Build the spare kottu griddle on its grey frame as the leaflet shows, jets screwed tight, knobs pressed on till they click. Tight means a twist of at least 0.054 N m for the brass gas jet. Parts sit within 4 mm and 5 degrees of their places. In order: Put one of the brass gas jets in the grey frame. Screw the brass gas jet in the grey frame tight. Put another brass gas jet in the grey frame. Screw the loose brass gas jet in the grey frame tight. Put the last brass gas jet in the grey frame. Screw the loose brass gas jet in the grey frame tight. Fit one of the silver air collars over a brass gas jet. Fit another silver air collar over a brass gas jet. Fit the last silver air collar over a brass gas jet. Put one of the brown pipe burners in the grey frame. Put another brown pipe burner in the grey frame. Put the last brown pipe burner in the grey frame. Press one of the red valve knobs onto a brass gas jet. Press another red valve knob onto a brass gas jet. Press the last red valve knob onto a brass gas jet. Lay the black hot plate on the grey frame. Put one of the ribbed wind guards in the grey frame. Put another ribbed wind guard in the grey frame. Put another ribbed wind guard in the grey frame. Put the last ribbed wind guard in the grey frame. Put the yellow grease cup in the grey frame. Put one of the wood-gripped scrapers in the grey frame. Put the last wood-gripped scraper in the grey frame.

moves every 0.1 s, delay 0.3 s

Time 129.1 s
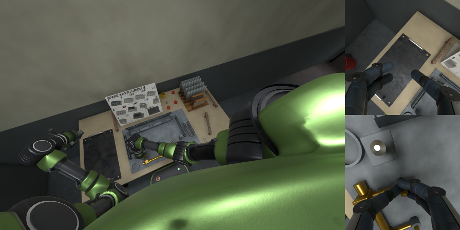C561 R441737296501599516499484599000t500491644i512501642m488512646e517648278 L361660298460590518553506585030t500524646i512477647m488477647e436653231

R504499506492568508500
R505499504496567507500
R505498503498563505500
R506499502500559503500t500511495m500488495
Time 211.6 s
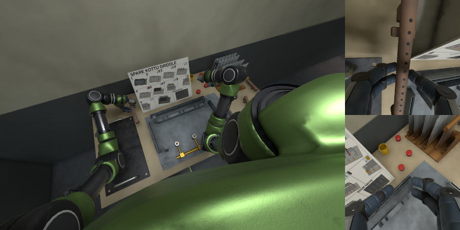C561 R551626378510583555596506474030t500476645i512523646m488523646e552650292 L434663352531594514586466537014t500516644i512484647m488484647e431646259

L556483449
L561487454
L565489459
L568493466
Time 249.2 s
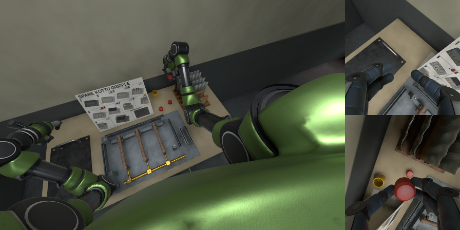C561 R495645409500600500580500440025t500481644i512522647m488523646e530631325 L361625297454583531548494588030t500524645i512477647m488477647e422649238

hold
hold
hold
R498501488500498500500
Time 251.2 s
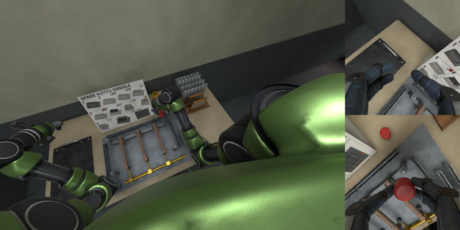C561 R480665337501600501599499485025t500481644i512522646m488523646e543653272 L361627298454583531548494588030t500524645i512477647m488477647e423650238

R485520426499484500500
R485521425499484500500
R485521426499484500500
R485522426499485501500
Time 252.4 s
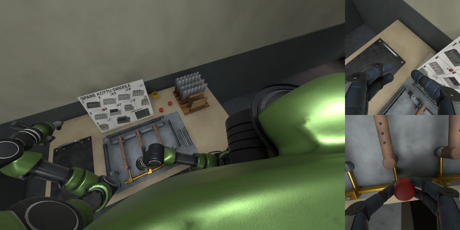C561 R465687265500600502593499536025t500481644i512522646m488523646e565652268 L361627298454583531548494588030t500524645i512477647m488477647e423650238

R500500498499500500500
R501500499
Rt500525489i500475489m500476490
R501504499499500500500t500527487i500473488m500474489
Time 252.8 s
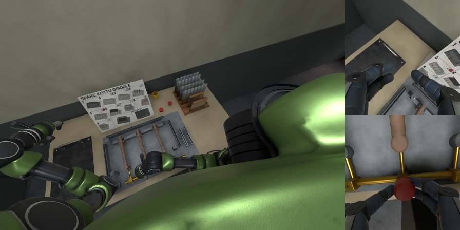C561 R464690260500600501592500539025t500481644i512522646m488523646e564652268 L361627298454583531548494588030t500524645i512477647m488477647e423650238

R502509499t500528487m500473489
R502513499m500474489
R502514499i500473488
R501513499
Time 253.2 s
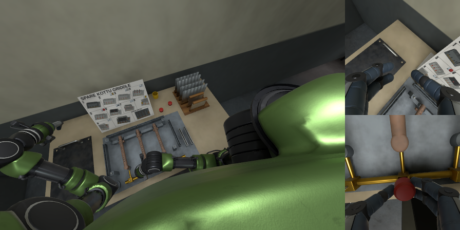C561 R464691260500600500592500539024t500481644i512521646m488523646e565652268 L361627298454583531548494588030t500524645i512477647m488477647e423650238

R501512499
R501511499
R501513499
R501513499t500530484i500475491m500475491
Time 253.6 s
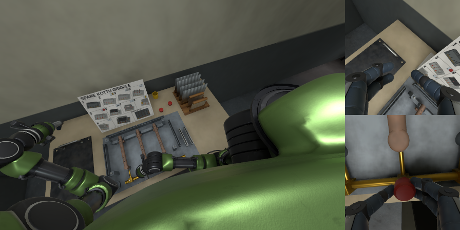C561 R464695260500600500592500539024t500481644i512521646m488522646e565652268 L361627298454583531548494588030t500524645i512477647m488477647e423650238

hold
hold
hold
R502508499
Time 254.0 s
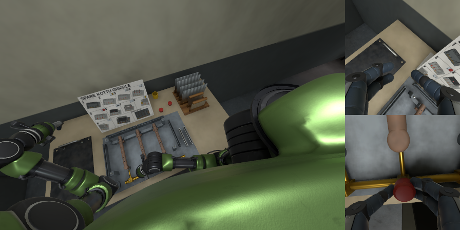C561 R463696260500600500592500539024t500481644i512521645m488522645e565652268 L361627298454583531548494588030t500524645i512477647m488477647e422650238

R502504499
R502501499
R502498499
hold
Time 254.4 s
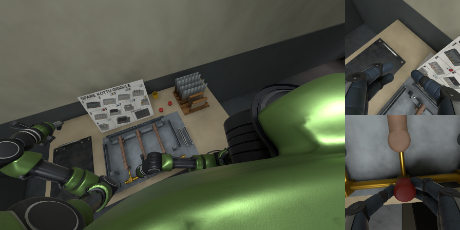C561 R463696260501600500592499539024t500481643i512522645m488523645e565652268 L361627298454583531548494588030t500524645i512477647m488477647e423650238

hold
hold
Rt500523490i500481494m500481494
Rt500508497i500493498m500493498
R501499499t500499500i500501500m500501500
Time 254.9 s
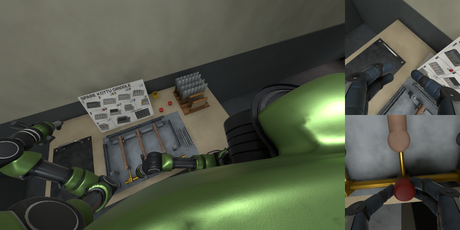C561 R464696260501600500592499539024t500481644i512522646m488522646e565652268 L361627298454583531548494588030t500524645i512477647m488477647e423650238

Rt500498500i500502500m500502500
Rt500498500i500503500m500503500
Rt500497499i500504500m500504500
Rt500494500i500505500m500505500
Rt500493501i500506501m500504501
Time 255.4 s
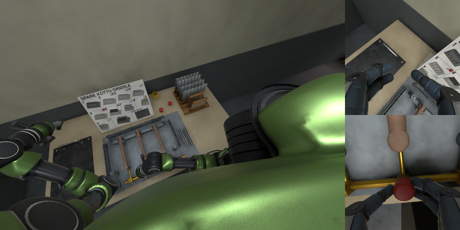C561 R464695260501600500592499539029t500478645i512524646m488524646e565652268 L361627298454583531548494588030t500524645i512477647m488477647e423650238

Rt500495501i500503501m500501501
hold
R501498499i500499500
R501487499i500499500
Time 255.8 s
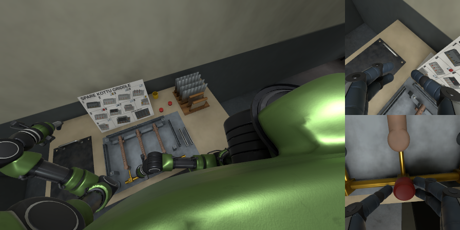C561 R464695260500600499592500539040t500472645i512529646m488529646e565652268 L361627298454583531548494588030t500524645i512477647m488477647e423650238

R501475501t500498500i500501500m500502500
R503464509500502501500
R506461521500504500500
R510466540500507500500i500501500
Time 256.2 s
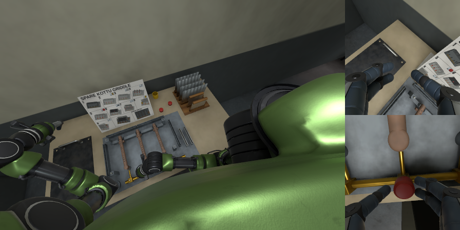C561 R464692260500600499592500539042t500470645i512529647m488529647e565652268 L361627298454583531548494588030t500524645i512477647m488477647e423650238

R514473556500509500500
R516481568500511500500
R518488572500511499500
R518493574501512499500
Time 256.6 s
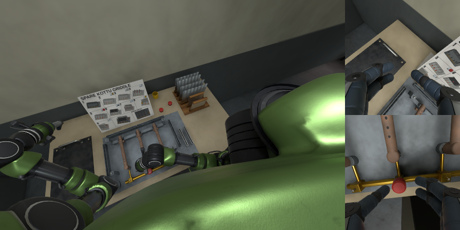C561 R466680272499600499595501533045t500469645i512530647m488530647e564652265 L361627298454583531548494588030t500524645i512477647m488477647e423650238

R518497574501512499500
R518499575501513499500
R518501575501513499500
R518502575501513500500
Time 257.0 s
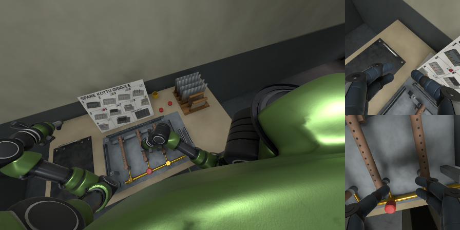C561 R472677296500600498598501519045t500469645i512531647m488531647e559652261 L361627298454583531548494588030t500524645i512477647m488477647e423650238

R519504575501513500500
R519505575501514499500
R518505575501514499500
R518506575501514499500
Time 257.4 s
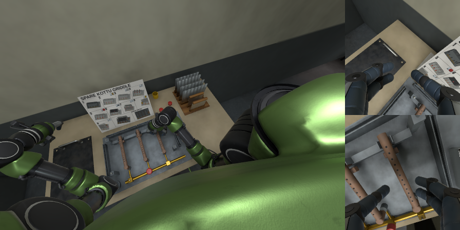C561 R478678325499600498600501502045t500469645i512531647m488531647e550653264 L361627298454583531548494588030t500524645i512477647m488477647e423650238

R518507575501513500500
R518509575501513499500
R518510575501512499500
R517512575501512499500
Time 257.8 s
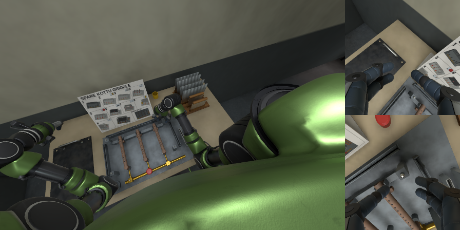C561 R484680347500600498599500488045t500469645i512531647m488531647e542653276 L361627298454583531548494588030t500524645i512477647m488477647e423650238

R517514574501512500500
R517518572502511500500
R516522568502510500500
R513526553501508500500
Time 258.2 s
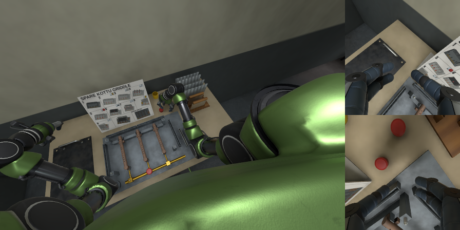C561 R489683373500600498597499474045t500469645i512531647m488531647e537650292 L361627297454583531548494588030t500524645i512477647m488477647e423650237

R509526537501507500500
R505520518
R502510507
hold
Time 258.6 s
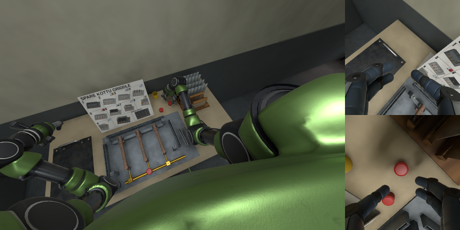C561 R494692392500600498593500464045t500469645i512531647m488531647e535645304 L361627297454583531548494588030t500524645i512477647m488477647e423650237

hold
hold
R500510500501500500500
R500521499t500503500i500496500m500496500
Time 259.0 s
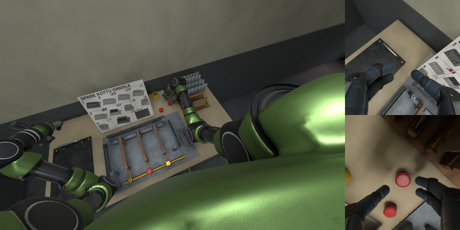C561 R494694394500600499593500463045t500469645i512531647m488531647e535645306 L361627297454583531548494588030t500524645i512477647m488477647e423650237

R501529499501500500500t500504500i500495500m500495500
R501528499t500504500i500495500m500495500
R501520499t500504500i500495500m500495500
Rt500504500i500495500m500495500
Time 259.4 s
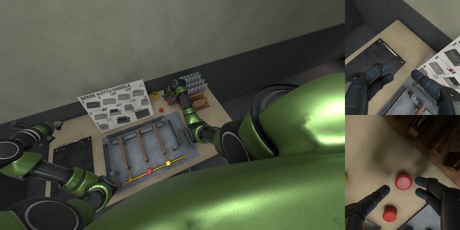C561 R494700394500600500593500463040t500471645i512528647m488528647e535645305 L361627297454583531548494588030t500524645i512477647m488477647e423650237

Rt500504500i500495500m500495500
Rt500504500i500495500m500495500
Rt500499500i500499500m500498500
Rt500509498i500493498m500493498
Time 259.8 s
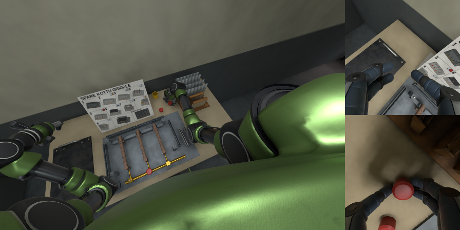C561 R494705395500600500593500463031t500475645i512523647m488523647e535645305 L361627297454583531548494588030t500524645i512477647m488477647e423650237

Rt500519493i500486495m500485495
R500497499t500527488i500480492m500480492
R500485499t500524489m500480492
R500470500t500523490i500479492m500478492
R501450500t500522491i500478492
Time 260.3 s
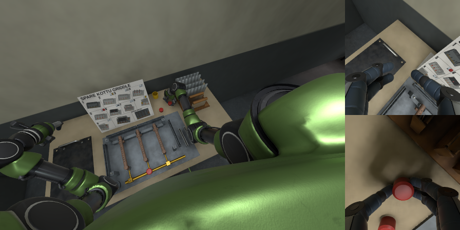C561 R494705394500600500593500463025t500479644i512521646m488521646e535645305 L361627297454583531548494588030t500524645i512477647m488477647e423650237

R501437500
R501437499
R501448499
R501468499
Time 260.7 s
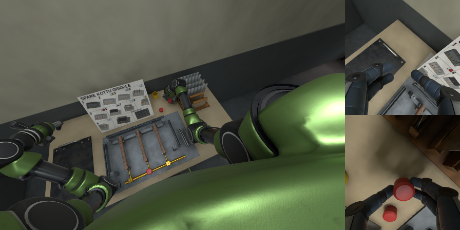C561 R494691394500600501593500463025t500479643i512521646m488521646e535645305 L361627297454583531548494588030t500524645i512477647m488477647e423650237

hold
hold
hold
R500499499
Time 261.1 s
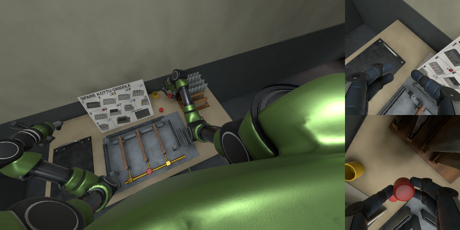C561 R494678394500600501593500463025t500479643i512521646m488521646e535644307 L361627297454583531548494588030t500524645i512477647m488477647e423650237

hold
hold
hold
R500499500
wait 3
B499500500
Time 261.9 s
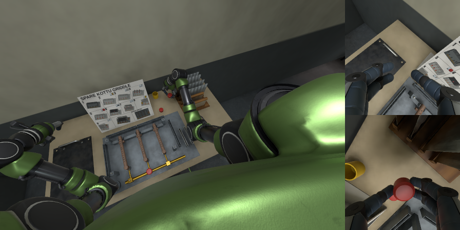C561 R494677394500600500593500463025t500479643i512521646m488521646e535644308 L361627297454583531548494588030t500524645i512477647m488477647e423650237

B492503500
B479508500
B464513500
R501495493t500521492m500478491 B452517499
B445519499
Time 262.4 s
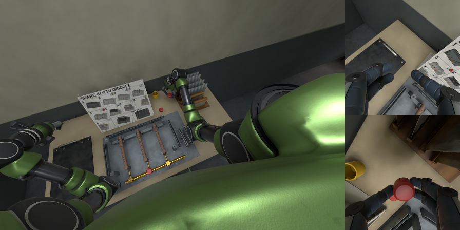C561 R494678394500600500593500463025t500479643i512521646m488521646e535644304 L361627297454583530548495588030t500524645i512477647m488477647e423650234

B444519499
B450517500
B460514500
B475509500
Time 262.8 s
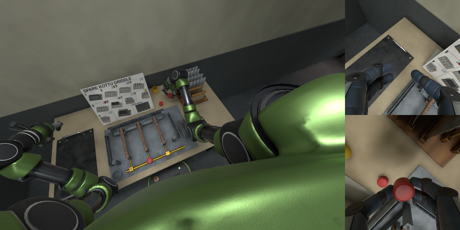C561 R494677394500600500593500463025t500479644i512521646m488521646e535644304 L361626297453583531548494588030t500524645i512477647m488477647e423650234

R500502504 B489504500
hold
hold
hold
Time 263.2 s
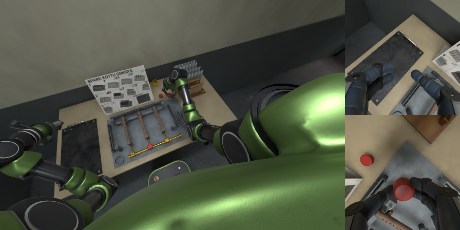C560 R494677396500600501593500463025t500479644i512520646m488521646e534644310 L361626298454583531548494588030t500524645i512477647m488477647e423650240

hold
hold
hold
hold
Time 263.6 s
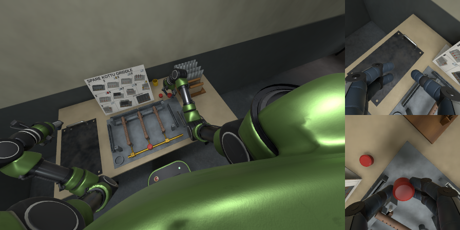C561 R494678394500600500593500463025t500479644i512520646m488521646e535644306 L361627297454583531548494588030t500524645i512477647m488477647e423650236

hold
hold
hold
hold
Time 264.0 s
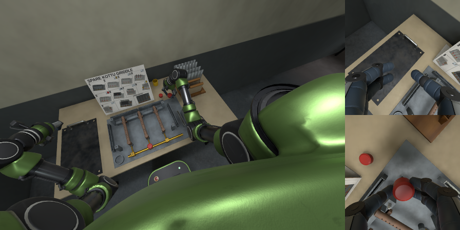C561 R494677395500600500593500463025t500479644i512520646m488521646e534644308 L361627297454583531548494588030t500524645i512477647m488477647e423650238

R501498497
R500492490500497500500
R499486478500494500500
R498485458500490500500
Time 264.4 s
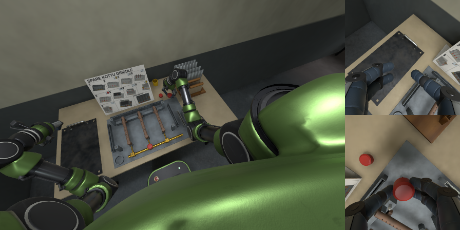C561 R494677394500600500593500463025t500479644i512520646m488521646e535644307 L361627297454583531548494588030t500524645i512477647m488477647e423650237

R498489440500487500500
R498495428500483500500
R497499423500481500500
R497502422499479500500
